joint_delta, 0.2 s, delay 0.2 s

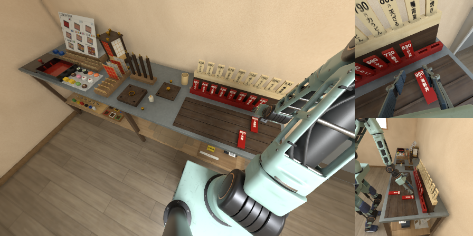R joints 14 35 -5 128 -12 -25 8, 563 -154 115, 65 -15 -75, -20 -98 2, 55. Torso joints 397. Base. Camera -16 161 718, 49 20 -85, 38 -92 0

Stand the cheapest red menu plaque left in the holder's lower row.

R504443530475520758519500 B500500500
